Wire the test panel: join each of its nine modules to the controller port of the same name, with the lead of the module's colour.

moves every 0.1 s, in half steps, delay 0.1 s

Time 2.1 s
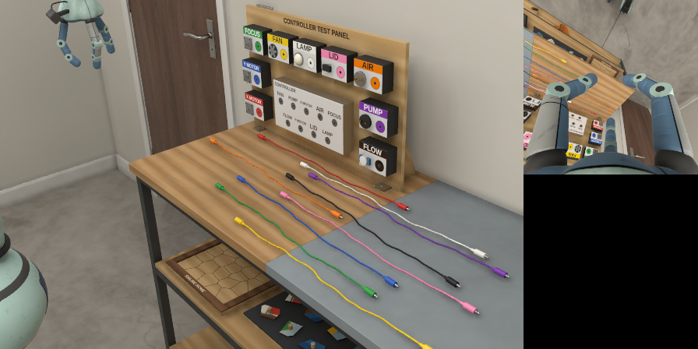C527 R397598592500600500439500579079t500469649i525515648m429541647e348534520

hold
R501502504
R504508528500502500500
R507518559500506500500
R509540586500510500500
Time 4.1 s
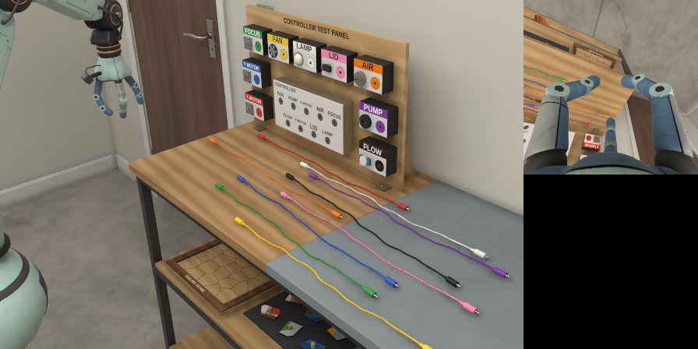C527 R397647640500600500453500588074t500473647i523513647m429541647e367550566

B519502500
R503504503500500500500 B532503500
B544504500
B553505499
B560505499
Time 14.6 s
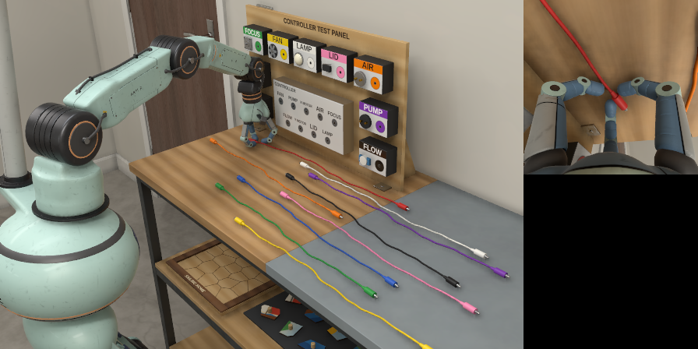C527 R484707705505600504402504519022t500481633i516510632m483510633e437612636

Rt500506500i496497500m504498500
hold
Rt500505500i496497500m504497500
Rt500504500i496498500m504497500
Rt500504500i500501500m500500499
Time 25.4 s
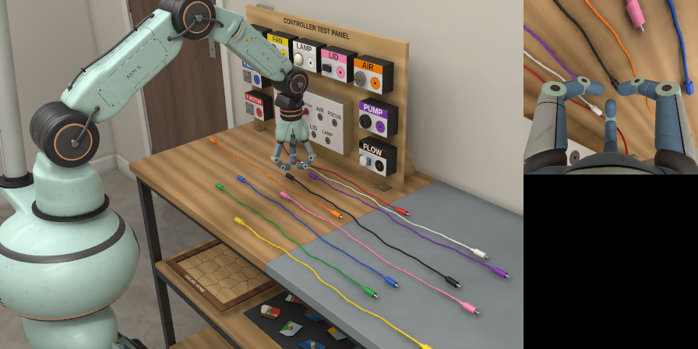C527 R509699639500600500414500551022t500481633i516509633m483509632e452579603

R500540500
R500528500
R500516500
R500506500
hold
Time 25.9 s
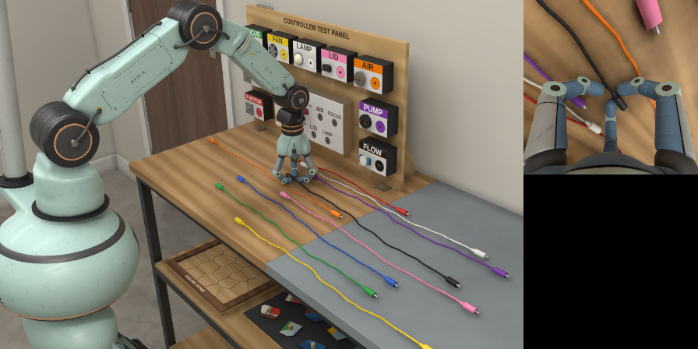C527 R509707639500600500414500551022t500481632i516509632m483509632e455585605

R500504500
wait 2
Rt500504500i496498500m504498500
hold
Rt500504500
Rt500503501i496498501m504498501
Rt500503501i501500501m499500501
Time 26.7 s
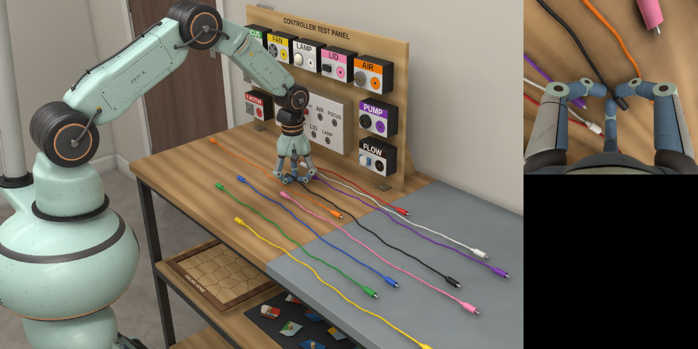C527 R510708639500600500414500551015t500485632i513508632m486508632e455586605

Rt500504500
Rt500505500
Ri501501500
Rt500504500
Rt500504500
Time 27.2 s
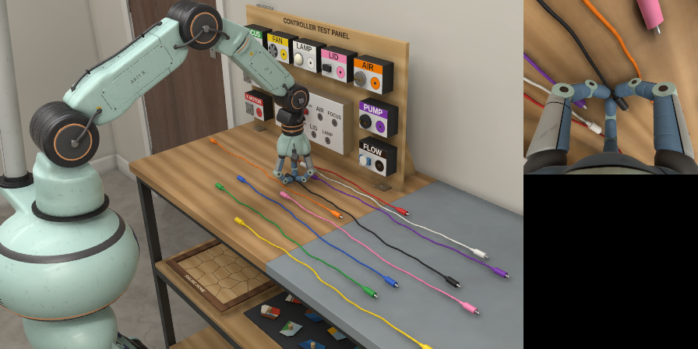C527 R510707639501600500414500551011t500491632i513508632m486508632e455585605

Rt500504500
Rt500504500
Rt500504500
Rt500505500
Rt500503498i495497497m505497497
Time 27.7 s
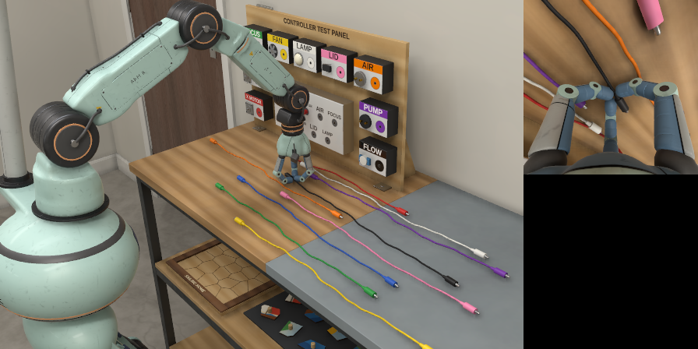C527 R510707639501600500414500551008t500496632i514509632m486508632e455585605

Rt500509492i485491490m515492490
Rt500515486i478486481m522487481
Rt500516485i477486479m521488480
Rt500515488i480487482m518490484
Rt500511492i486491489m514491489
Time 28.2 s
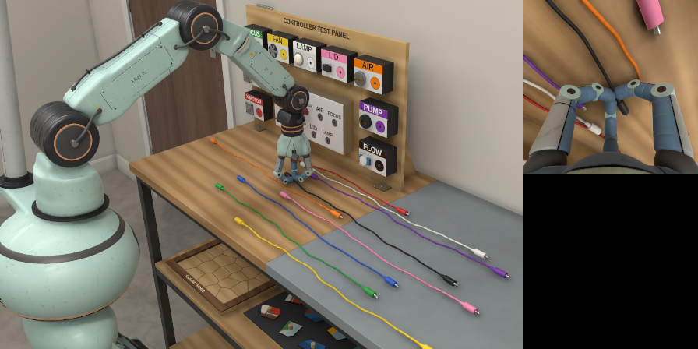C527 R509708639500600500414500551000t500500630i509506629m492505629e455586605

hold
hold
R498482499m515491488
R497460501502502501500t500510493i487493491m513492490
R495430509504512501500t500507495i491495494m509494493
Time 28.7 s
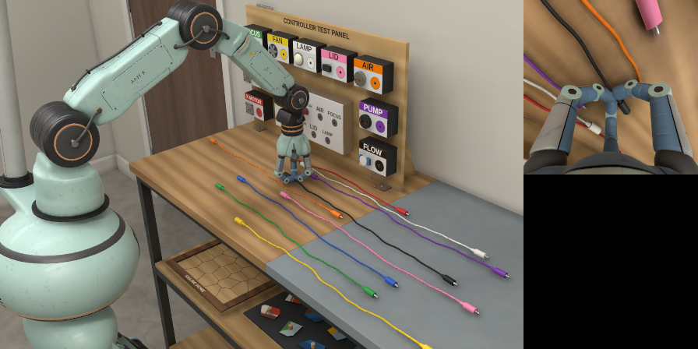C527 R509707638500600500414500551000t500500630i509505630m492505630e455585605

R491406516504524501500
R483388526507538504500m510494493
R479386533509550505500t500509494i489494493m511493492
R474396542511558505500t500511492i487493490m513492489
R470414549511562504500t500512490i485491487m516490487
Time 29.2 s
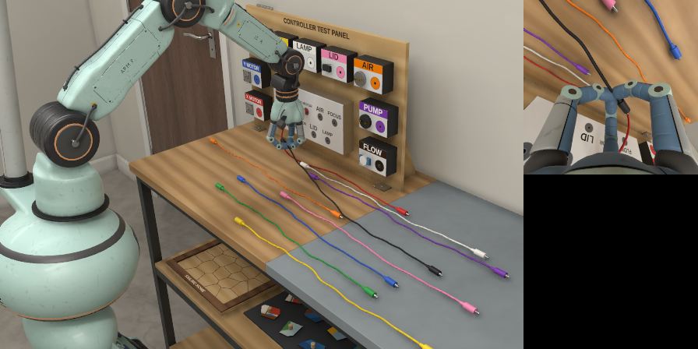C527 R506681644500600506431496573000t500500631i509505631m491506631e446570601

R466440561514564502500t500514488i482490485m518489484
R461466570515568500500t500516486i480488482m520488481
R459498571513570498500t500517484i478487479m522486478
R460526569514570496500
R464558562512566495500
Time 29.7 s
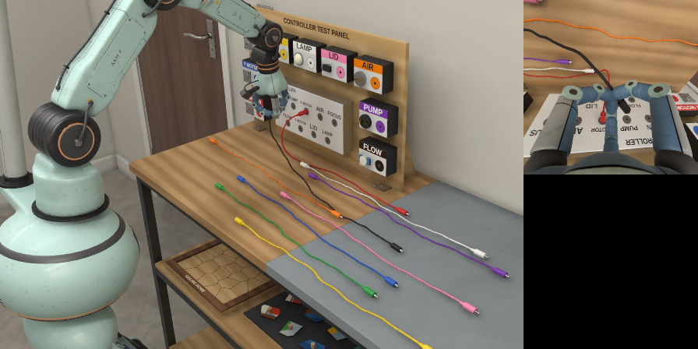C527 R498667659505599516480485597000t500501631i509506631m492506631e436561602

R469582558511564493500
R481590553509556492500
R493584550508546494500
R511558539506528495500
R523528526503512499500
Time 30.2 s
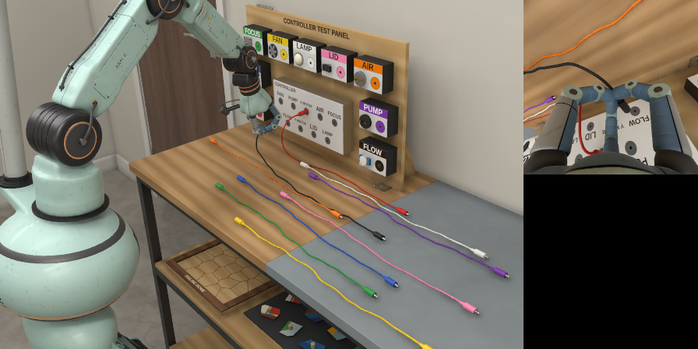C527 R491688677522596517538475589000t500501631i509506631m492506631e435571615

R517508512t500516486i480488482m520487481
R505502504t500512490i484490487m516489486
hold
R500500500501500498500
hold
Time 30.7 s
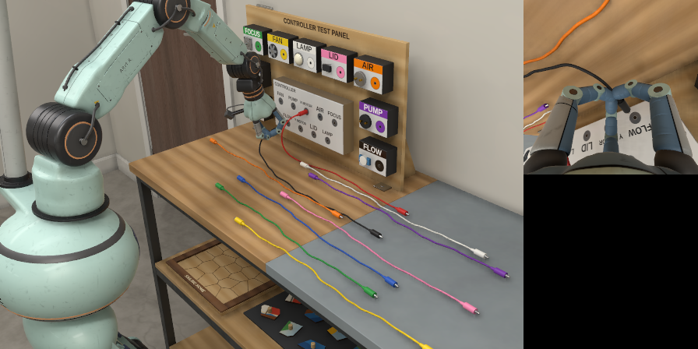C527 R494691681524596517542474587000t500500632i509505631m492506631e437576618

hold
R509492511496500507500t500511491i486492489m514491488
R518484522491502514500t500508494i490494493m510493492
R519490519495502511500
R514500509
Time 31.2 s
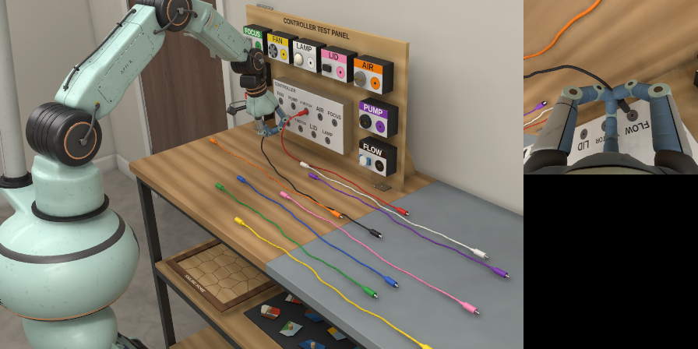C527 R496690683520597514544478587000t500500632i509505631m492506631e438579619

R511504505
R509504505t500509493
R510504503
R510502503
R507500504i489494492
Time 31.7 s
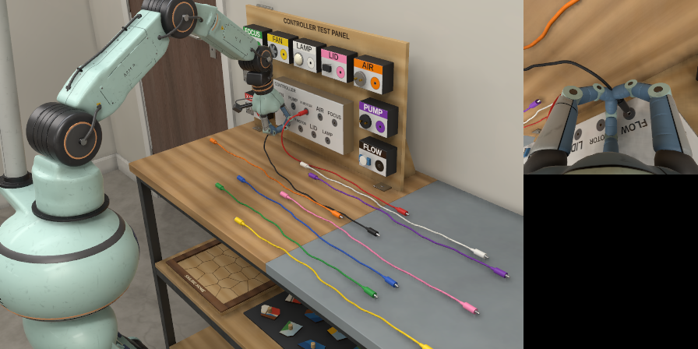C527 R499690685518597513544480587000t500500632i509505631m491506632e440582620

R507498504t500511491i487493489m513492489
R509496505506504495500t500513489i485491487m516490487
R510492503511510491500t500514487i482490484m518489484
R511488504515514486500t500516486i480489482m520488482
R515488507517516486500t500518484i479488480m521487479
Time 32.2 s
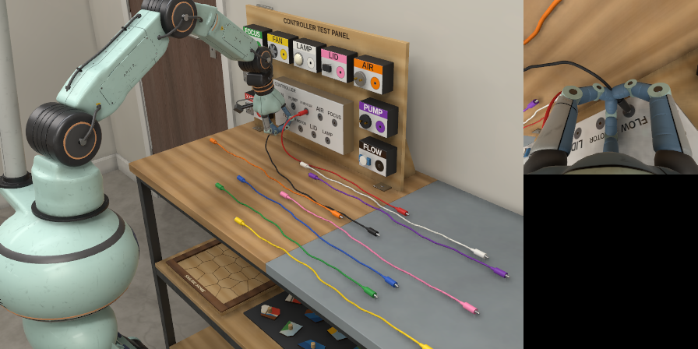C527 R500690685522596517546475585000t500500632i509505631m492505632e440581620

R514492509514512490500t500519483i478488478m522487477
R514496509508508494500m521487477
hold
hold
R509498505t500518484i478488479
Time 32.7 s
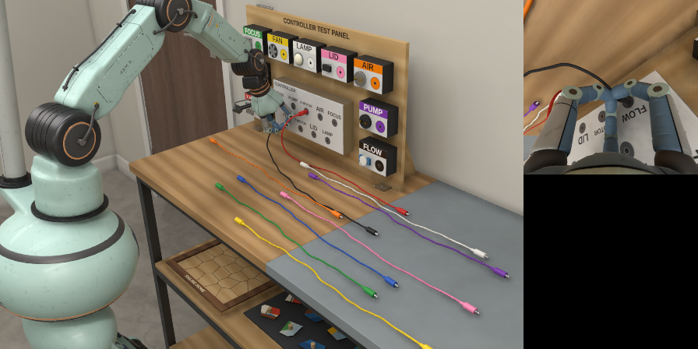C527 R501688686530593523551464578000t500500632i509504631m493504632e438578619

R508498502t500510490i484492486m515491485
R506498502t500494497i496499496m502498495
Rt500483501i506505501m492504500
R503496499t500482502i508508502m491505501
R495494496t500483502i507509503
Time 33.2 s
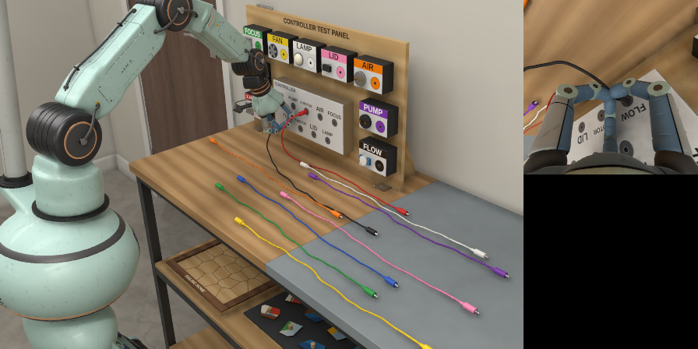C527 R502688686531592523551463578004t500493631i512501630m491504630e438578618

R488488492i504506502
R481480486t500499500i501502501
R470468474497492501500t500503500i499500500
R461462463497480503500
R462464455494466505500
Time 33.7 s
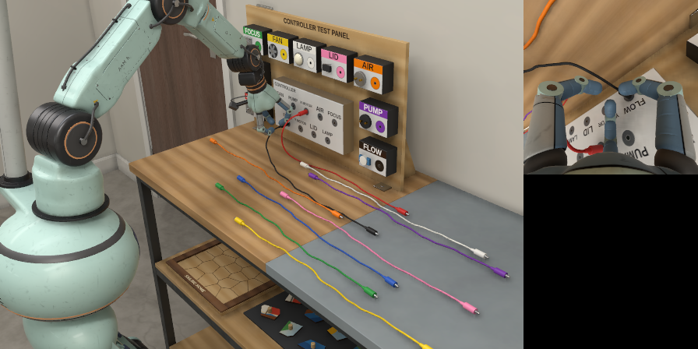C527 R498683683530592523549464579025t500479633i518511633m483509632e435572615

R466470449491452508500
R471476447488442511500t500501500
R473480445486434510500
R473484445485430508500
R472490447483430507500
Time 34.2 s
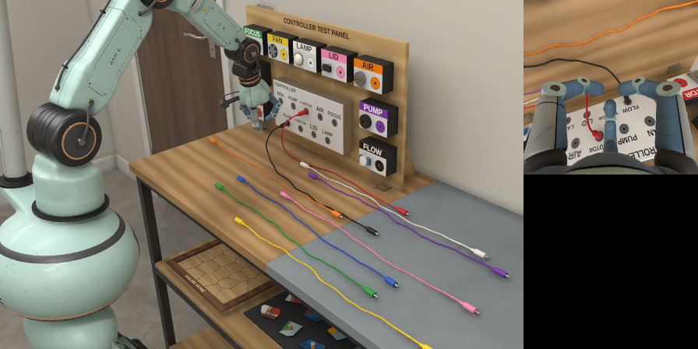C527 R488676669512596525510474596023t500481633i517510633m483509632e433561605

R472498447482430505500
R474504448483432501500
R472510447484432497500
R472516447483432495500
R472520449483432495500
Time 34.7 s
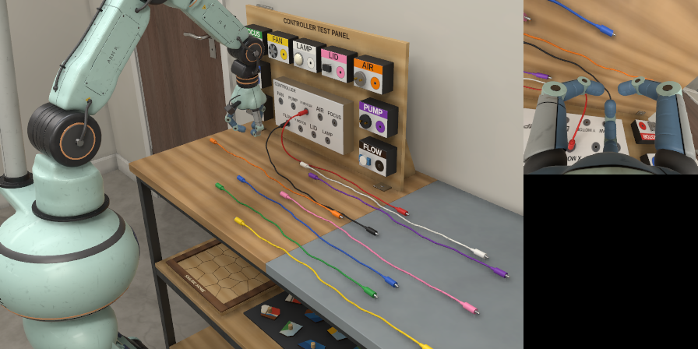C527 R480675654498599513449488585023t500481633i517510633m483509632e432558601

R473522454485436493500
R480526464489454495500
R488528479493474496500
R496520492
R499506497500498500500
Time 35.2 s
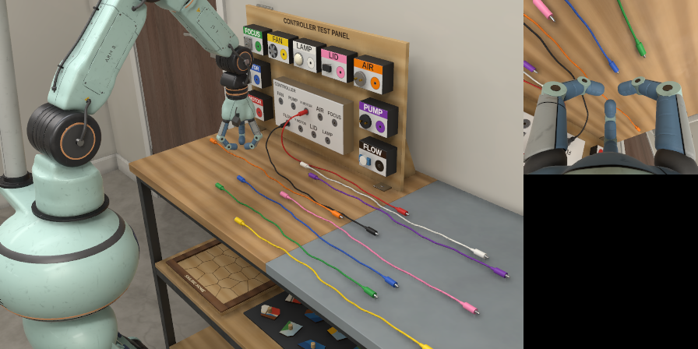C527 R474682643499600500415499552023t500481633i517510633m483509632e430557601

hold
R500500500500500500500
R502504501
R503522497
R505544491500498500500
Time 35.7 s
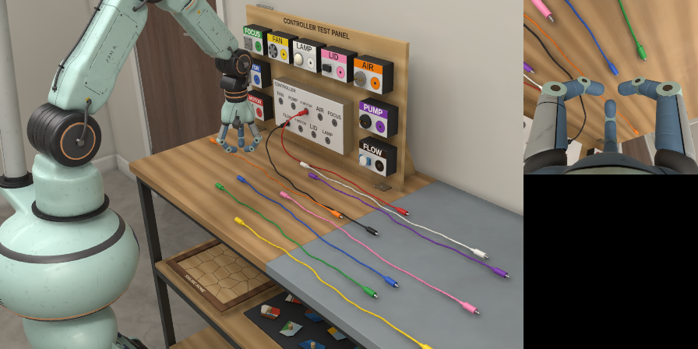C527 R474683642500600500414500551023t500481633i517510633m483509632e431557601

R506570487500496500500
R506584487499496497500
R503576490
R501560496
R500542500
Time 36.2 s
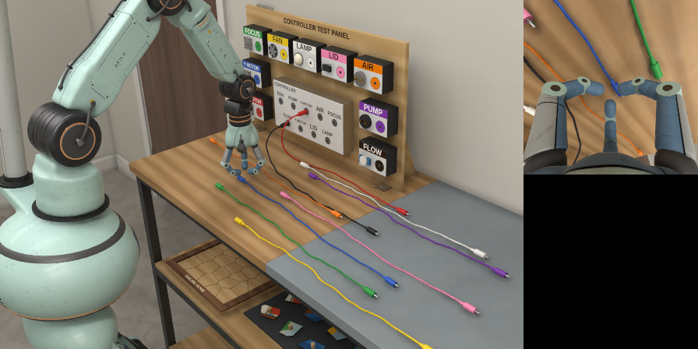C527 R475699640500600499413500549023t500481633i517510633m483509632e438566606

R500526500
R500514500
R500506500
hold
hold
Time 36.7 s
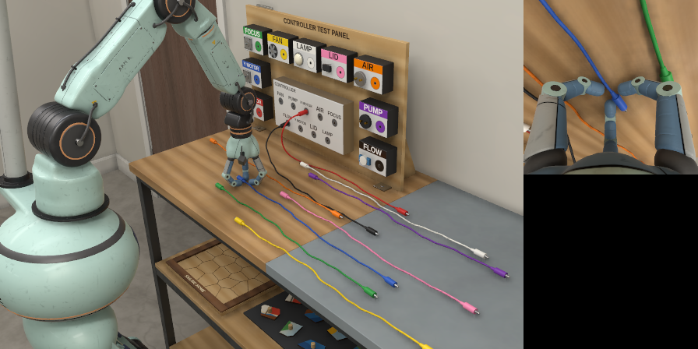C527 R475707639500600499413501549022t500481633i517510632m483509632e441571609

Rt500499500
R499502502t500504500i496498500m504498500
R499502504
R497502503t500504500i496498500m504498500
Rt500504500i496498500m504498500
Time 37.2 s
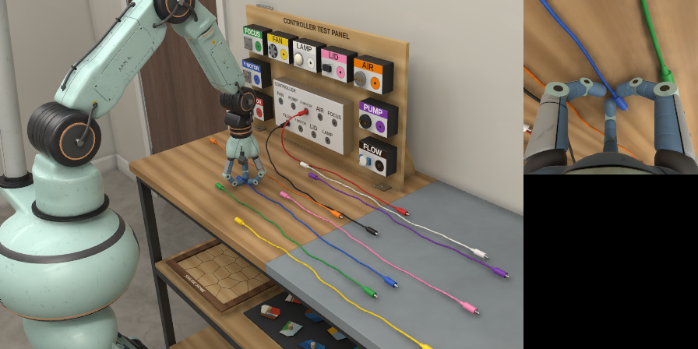C527 R475707640501600499413501549017t500484632i514508632m485508632e441571609

Ri501501500m500501500
Rt500504500
Rt500504500
Rt500504501
R499502502t500504501
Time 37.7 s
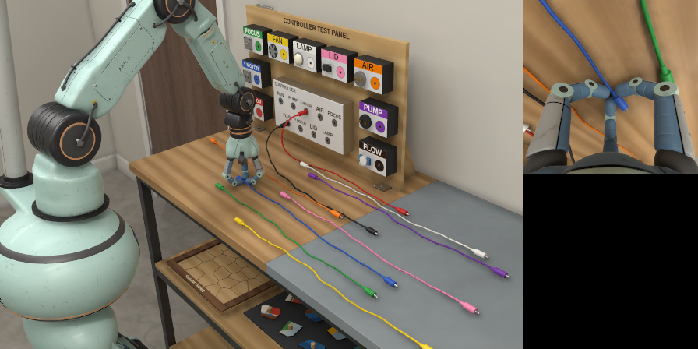C527 R475707640501600500413501549012t500491632i514508632m486507632e441571609

Rt500504501
Rt500504501
Rt500504501
Rt500502498i496498498m504498498
Rt500509493i486492491m514492491
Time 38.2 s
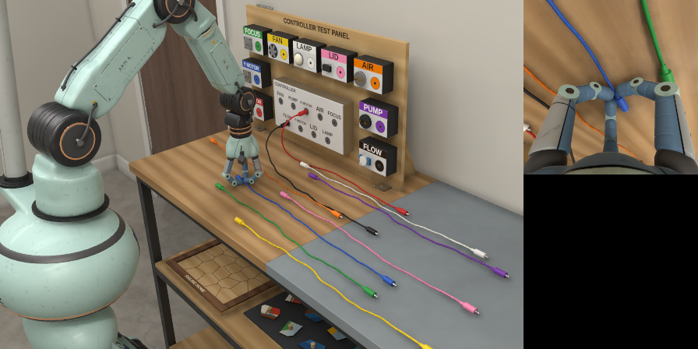C527 R475707640501600500413501549008t500497632i515509632m486508632e441571609

Rt500515486i478487482m521488482
Rt500513489i482489485m516491486
Rt500511491i485489488m513492489
Ri486490489
R500490500t500511492
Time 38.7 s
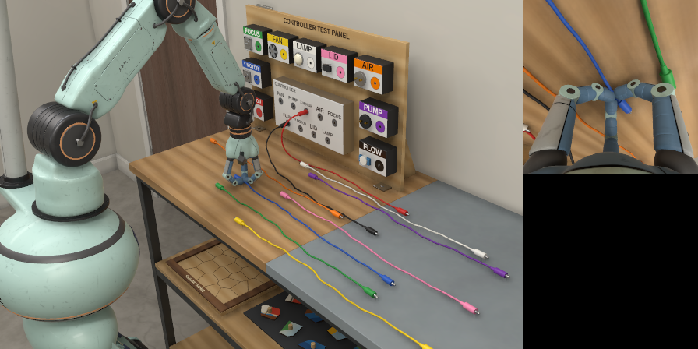C527 R475708640500600500413501549000t500499630i510508630m492505629e441571609

R500472500m513492489
R506448506501508503500
R514426515504522508500
R526416525507540511500i485489488m514491489
R535416536508554513500t500512491i484489487m515491488
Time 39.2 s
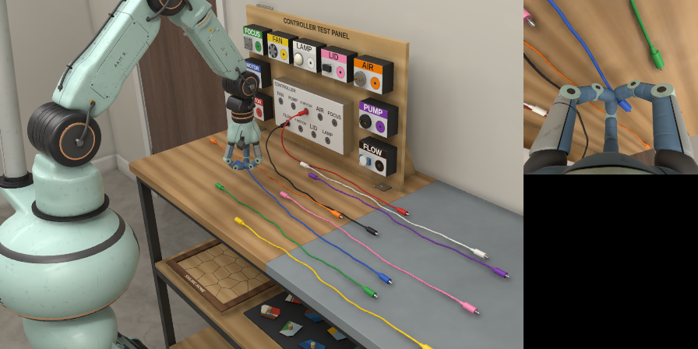C527 R476697642498600501417498556000t500499630i510508630m492505630e438565606

R543420543512564516500t500514489i482488484m517490485
R546424546514568517500t500516487i480486481m519488482
R546430546514570517500t500516486i479486480m520488480
R546438548516570516500t500516486
R544458547517570514500
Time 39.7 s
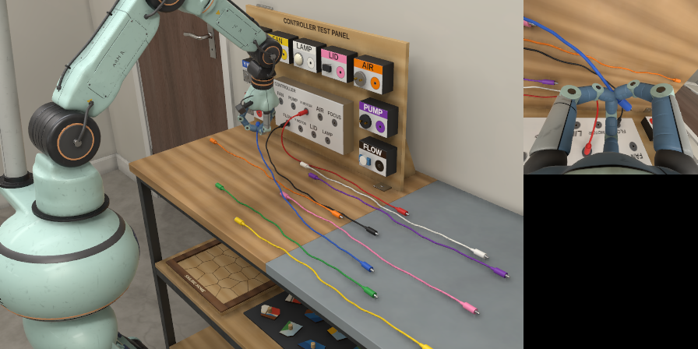C527 R487676653489598516464481591000t500499631i510508631m492506630e438562601

R539482542517568512500
R532520533518566510500m520487480
R523558522518562508500
R518584516517556505500t500516486
R517594514513548504500
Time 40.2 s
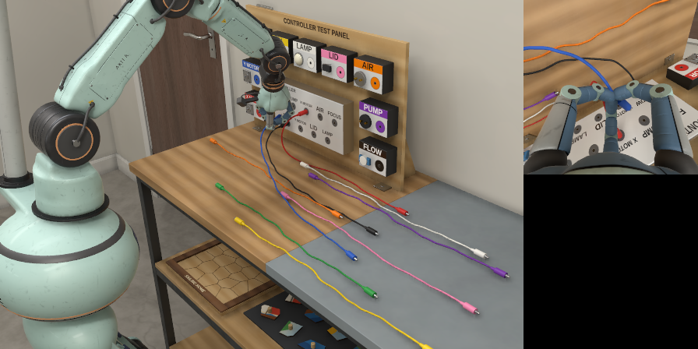C527 R497678665497592538531464588000t500500630i509508630m492506630e442566601

R518580516510534503500
R524546522504516499500i480486480
R519518519
Rt500515488i482487483m518488483
Rt500512491i486489488m514491488
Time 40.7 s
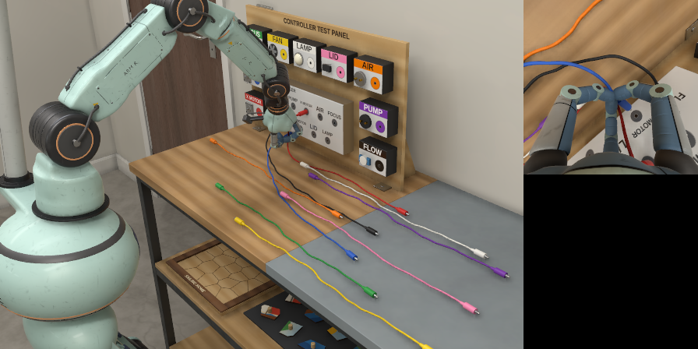C527 R503692669504590543549460578000t500500630i509507630m492506630e448576605

hold
Rm515490487
R502500501i485489487
R505494506501506503500
R508486513505514506500
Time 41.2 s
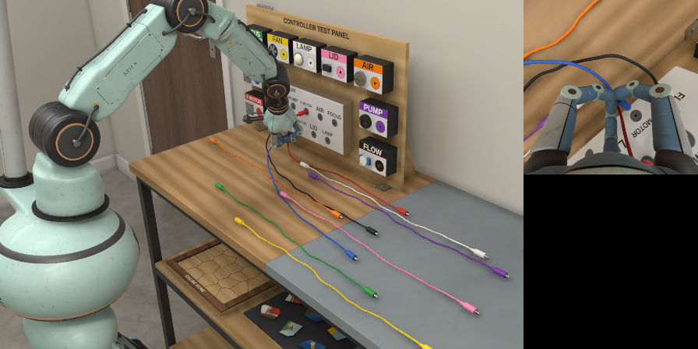C527 R503691669505590543549460578000t500500631i509507631m492506631e448576605

R508486515505514504500
R507492513501510503500
R508498509
R509504505
R511506505
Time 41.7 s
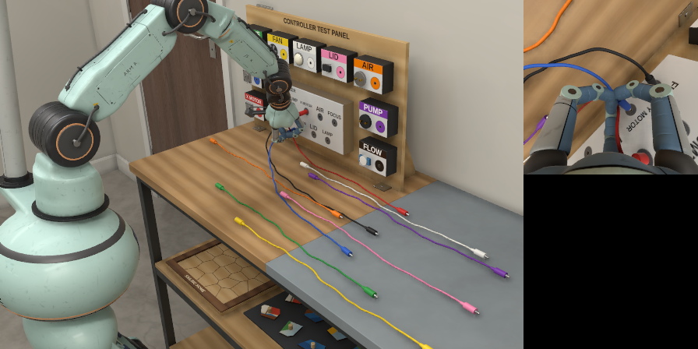C527 R505689673506589545557460572000t500500631i509507631m492505631e448576606

R509504505
R507504504
R507502504
R507502504
R507500504
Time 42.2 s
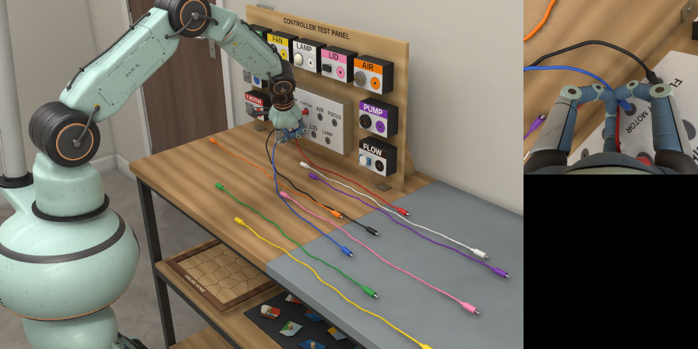C527 R507690674506589545557460572000t500499631i509507631m492505631e449578607

R509498505503502499500t500514488i483488484m517489484
R510496503505504497500t500516486i481487481m519488481
R512492502506506495500t500518485i479486479m521487479
R516492503506508495500
R517494507506508495500
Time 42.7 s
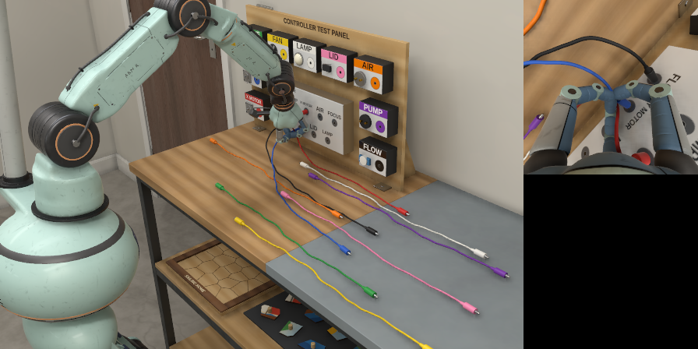C527 R508690674509588547558457569000t500499631i509507631m493504631e449578606

R516494509504506495500t500518484
R516496509
hold
Rm520489478
hold
